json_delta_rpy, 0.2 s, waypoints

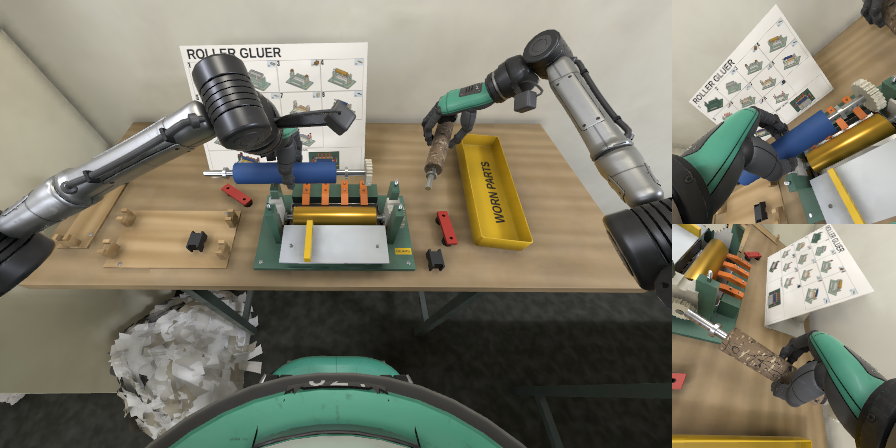R 618 -247 906, 3 0 -100, 37 93 1, 30, tips 15 24 124, 24 70 125, 6 69 125, -10 43 56, -22 42 51. L 452 82 966, 0 0 -100, -100 0 0, 29, tips 16 -25 124, 25 -69 125, 7 -70 125, -10 -42 56, -22 -41 51. Base. Head 0 50. Camera 124 0 1299, 55 0 -84, 0 -100 0

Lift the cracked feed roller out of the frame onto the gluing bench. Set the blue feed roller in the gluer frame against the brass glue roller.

{"right": {"position": {"x": 1.3, "y": -3.1, "z": -27.5}, "rotation": {"roll": -0.1, "pitch": -0.2, "yaw": -0.8}, "grip": 0.16, "thumb": {"thumb_x": 3.0, "thumb_y": 31.4, "thumb_z": -11.8}, "index": {"index_x": -2.0, "index_y": -16.7, "index_z": -5.0}, "middle": {"middle_x": -0.2, "middle_y": -16.6, "middle_z": -7.1}, "ring": {"ring_x": -0.2, "ring_y": 0.3, "ring_z": -0.1}, "little": {"little_x": 0.4, "little_y": 0.0, "little_z": -0.1}}, "left": {"position": {"x": -2.6, "y": -35.1, "z": 4.6}, "rotation": {"roll": -0.1, "pitch": -0.1, "yaw": -0.6}, "grip": 0.16, "thumb": {"thumb_x": 3.3, "thumb_y": -32.1, "thumb_z": -12.1}, "index": {"index_x": -2.5, "index_y": 17.4, "index_z": -5.1}, "middle": {"middle_x": -1.6, "middle_y": 15.3, "middle_z": -6.2}, "ring": {"ring_x": 0.7, "ring_y": 0.5, "ring_z": 0.6}, "little": {"little_x": 0.4, "little_y": 0.0, "little_z": -0.1}}, "base": {"forward": 0.6, "left": -0.2, "turn_left": 0.0}}
